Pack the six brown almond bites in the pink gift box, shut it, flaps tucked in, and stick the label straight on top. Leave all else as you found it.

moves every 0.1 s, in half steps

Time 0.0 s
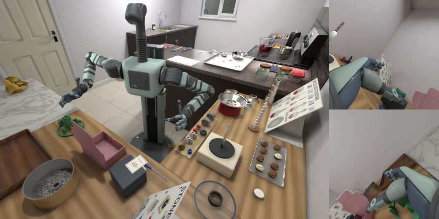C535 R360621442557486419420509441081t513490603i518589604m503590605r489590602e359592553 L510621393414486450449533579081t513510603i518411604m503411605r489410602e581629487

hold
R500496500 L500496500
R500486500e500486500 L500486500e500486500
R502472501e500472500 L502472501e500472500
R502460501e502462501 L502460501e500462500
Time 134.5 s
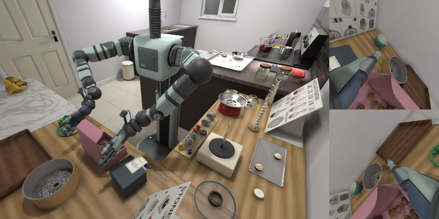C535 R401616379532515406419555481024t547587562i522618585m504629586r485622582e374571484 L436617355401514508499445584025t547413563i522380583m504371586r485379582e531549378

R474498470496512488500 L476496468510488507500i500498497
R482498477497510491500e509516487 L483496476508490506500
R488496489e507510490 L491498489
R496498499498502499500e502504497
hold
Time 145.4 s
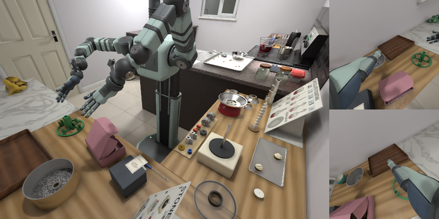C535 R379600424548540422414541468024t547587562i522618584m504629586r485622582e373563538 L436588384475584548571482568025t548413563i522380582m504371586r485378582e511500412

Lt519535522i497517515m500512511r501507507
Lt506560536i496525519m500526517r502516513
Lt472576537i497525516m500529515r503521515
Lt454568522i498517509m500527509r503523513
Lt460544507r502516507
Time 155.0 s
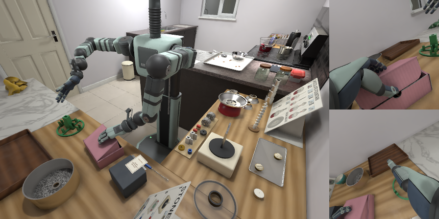C535 R379600424548540422414541469024t547587562i522618584m504629586r485622582e373563538 L430640386444581518570533564056t513494605i518429606m503423605r490417602e496548387

L498492499495500507500t499494500i500504500m500505500r500501500
L501494498t500494500m500505500r500501500
L501496498i500504500m500505500
Lt501494500r500501500
L500498500m500505500
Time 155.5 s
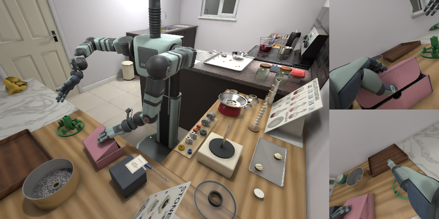C535 R379600425548540422414541469024t547587562i522618584m504629586r485622582e373563539 L429639385443580517569536563050t513491605i518433606m503426605r490419602e496549386

Lt500494500i499503500r500501500
Lm500505500r500501500
Lt500494499i500503499
Lr500501500
Lt501497500i500502500
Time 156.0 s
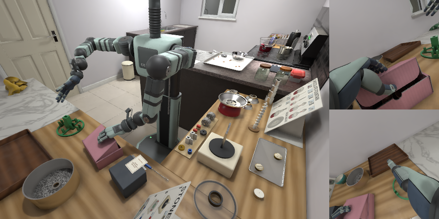C535 R379600424548540422414541468024t547587562i522618584m504629586r485622582e373563539 L429639385443580517569536563045t513488604i518435605m503427606r490420602e496549386

Lt501500500i499500500
hold
L502502501t500501500i500499500
L501502498499500502500m500503500
L501504498498500503500
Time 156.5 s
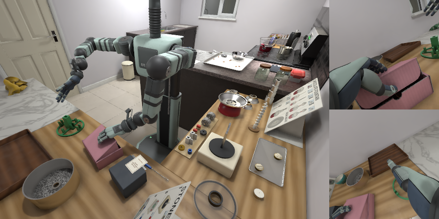C535 R379600425548540422414541468024t547587562i522618584m504629586r485622582e373563539 L429639385442580517569537563048t513492605i517434605m503429606r490420602e496550386

L500506500499500502500t500499500
L502506501
L503506502501500498500t500499500
L503506502
L503508502
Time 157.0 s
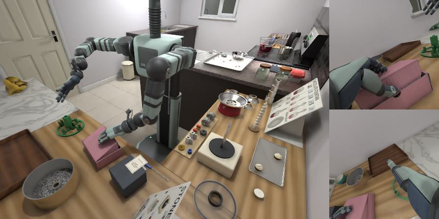C535 R379600425548540422414541468024t547587562i522618584m504629586r485622582e373563538 L429641385442580517569537563050t513494605i517434605m504429605r490420602e496551386

L505510503503500499500
L505510503
L505508503501500498500
hold
hold
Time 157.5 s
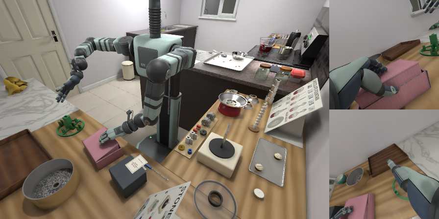C535 R379600425548540422414541468024t547587562i522618584m504629586r485622582e373563538 L430643386443580517569536563050t513494605i517434605m504428606r490420602e495553386

Lt500497500
hold
L502500501503500499500t500498500i500499500m500502500
L502498501505500496500t500502501i500494501m500498500
L502498501506500495500t500506500i500488500m500493500r500499500
L502498501506500492500t500508500i500487500m500492500
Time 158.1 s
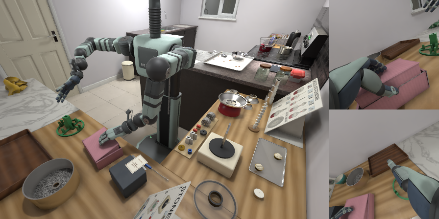C535 R379600424548540422414541468024t547587562i522618584m504629586r485622582e373563539 L430643386445581520570531564059t513497605i518426606m504424606r490420602e495551386

L503498499506500492500m500493499
L502496501506500495500
L502496501506500495500m500499500
L502498501506500495500
L502498501506500495500
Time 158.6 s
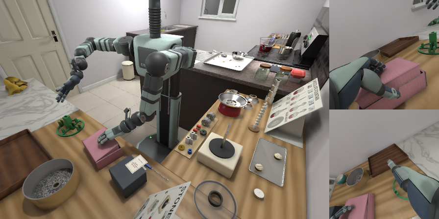C535 R379600425548540422414541468024t547587562i522618584m504629586r485622582e373563539 L430642386450583524571524566070t513502605i518420606m504419605r490418602e495547387

L502498501507500493500
L502498501506500492500
L502500501506500492500
L502500501506500495500r499502501
L502500501506500495500
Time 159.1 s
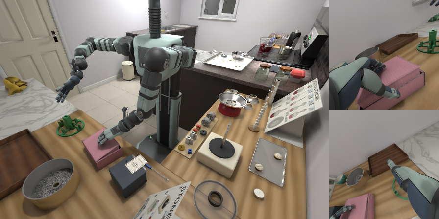C535 R379600425548540422414541468024t547587562i522618584m504629586r485622582e373563539 L430642386455585528572516567070t513502605i518420606m504419605r490418602e494543389

L502500501507500493500
L502500501507500493500r499503500
L502500501506500495500
L503502502506500495500
L504502501507500493500
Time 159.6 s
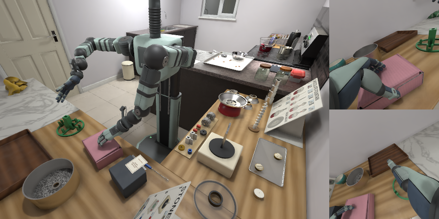C535 R379600425548540422414541468024t547587562i522618584m504629586r485622582e373563539 L430642387460585534573507568070t513502605i518420606m504419605r489418602e494541390

L503502499507500493500r500504501
L503502499506500495500
L502502501506500495500
L503502502507500493500
L502502501507500493500
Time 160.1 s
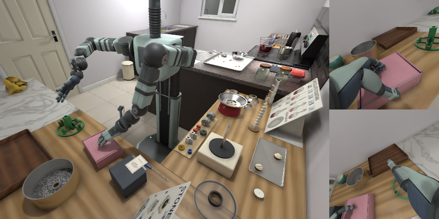C535 R379600425548540422414541468024t547587562i522618584m504629586r485622582e373563539 L430643387466585539573499568070t513502605i518420606m504419605r490419602e493539390

L502502501505500493500
Lr499502500
hold
hold
L504506501r498502501
L503508502
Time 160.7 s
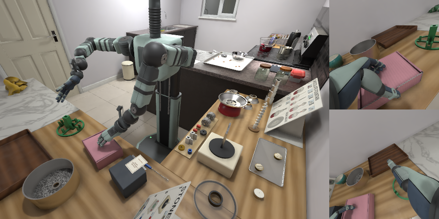C535 R379600425548540422414541468024t547587562i522618584m504629586r485622582e373563538 L430643387467586539573497568070t513502605i518420606m504419605r490420602e492539391

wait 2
Lr498501501
hold
L503504502t500499500i500501500m500501500r499502500
L503484502t500496500i500504500m500505500r499505500
L508462498502500501500t500492500i500507500m500508500r499508500
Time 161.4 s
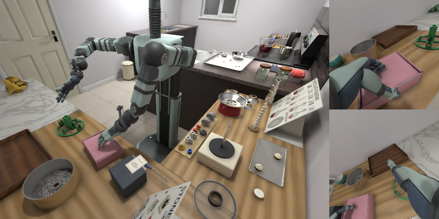C535 R379600425548540422414541468024t547587562i522618584m504629586r485622582e373563538 L430642387467586539573497568069t513501605i518420606m504420605r490420602e493538391

L522446479488500506500t500490500i500510500m500511500r500510500
L539446461476498510500t500490500i500511500m500511500r500511500
L549460451471498514500t500490500i500511500m500511500r500511500
L552478446468498514500t500490500i500511500m500511500r500511500
L553486444465498515500t500490500i500505500m500505500r500505500
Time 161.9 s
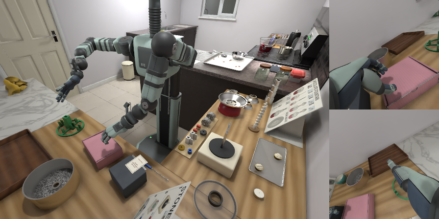C535 R379600425548540422414541468024t547587562i522618584m504629586r485622582e373563539 L438631378460588524572515568040t513488605i517435606m504435606r489436602e502531389

L552486446465498515500t500492500i500506500m500506500r500505500
L552486446467498516500t500497500i500504500
L553486449467498516500i500502500m500501500
L552486446465498515500t500494498i500505499m500502499
L552486446465498515500t500498500i500501500m500501500
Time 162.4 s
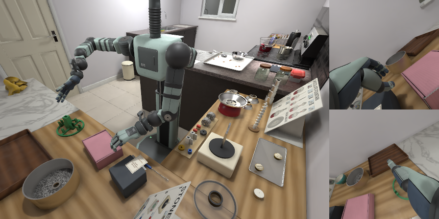C535 R379600425548540422414541468024t547587562i522618584m504629586r485622582e373563539 L450627361447585495566545560025t513480605i517442606m504442606r489443602e514538382

L551488448467498516500
L551488448468498514500i500499500e554554482
L550488449468498514500e569554485
L546488454469498513500e577556490
L537492465476498510500e561546496
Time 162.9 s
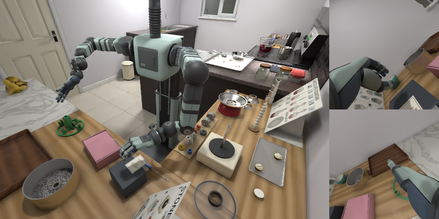C535 R379600424548540422414541468024t547587562i522618584m504629586r485622582e373563539 L463623346437571469557570544022t513478605i517444605m504443606r489443602e531552378

L524494475483498507500e542534500
L511494488e522516500
L504498498
hold
hold
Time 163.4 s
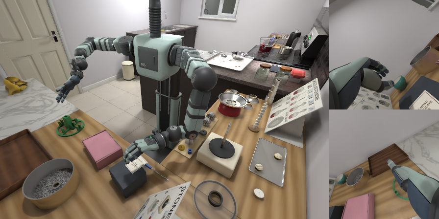C535 R379600424548540422414541469024t547587562i522618584m504629586r485622582e373562538 L467622341434565462553576536022t513478605i517444605m504443606r489443602e537556378

B499499501
B492495507
B479488517
B467479527
R503494514499500502500 B459474534
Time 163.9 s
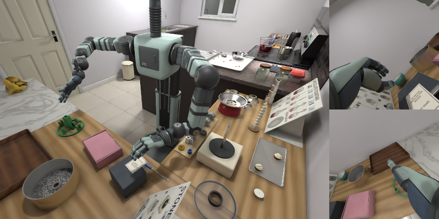C535 R383601427551541425416541465024t547587562i522618584m504629586r485622582e372562543 L475623347436565459552576539022t513478605i517444605m504443606r489443602e543556389

B458473535
B463477531
B474484522
B489493510
hold
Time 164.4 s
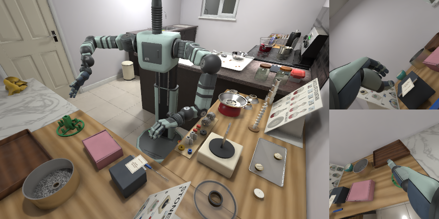C535 R390600439558540430419540456024t547587562i522618584m504629586r485622582e368563549 L489621369440564452548576543022t513478605i517444605m504443606r489443602e553557414

hold
hold
hold
R503494514
hold
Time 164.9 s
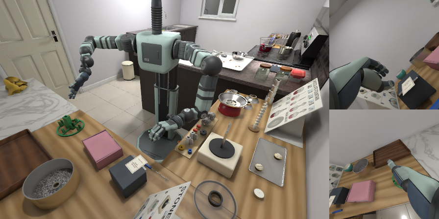C535 R390600437558541430419540457024t547587562i522618584m504629586r485622582e368562549 L489622366440565453548576544022t513478605i517444605m504443606r489443602e553556413

hold
hold
hold
L493520495t500499500i500501500m500501500r500501500e503528499
L485542490e496552499
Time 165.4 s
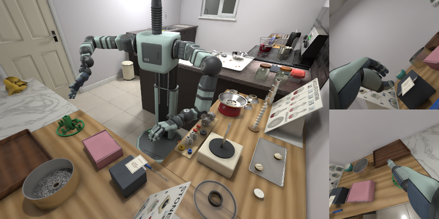C535 R390600437558541430419540457024t547587562i522618584m504629586r485622582e368563549 L488624366440565453548576544022t513478605i517444605m504443606r489443602e553558413

L481560482500498500500
L476566478
L473564476
L473548476499498502500
L474528477
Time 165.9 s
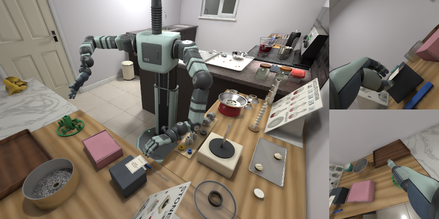C535 R390600437558541430419540457024t547587562i522618584m504629586r485622582e368562549 L481640360440564452547577544020t513477605i517444605m504444605r489444602e546576413

L478510480
L480496484
L485490487
L493492493
hold
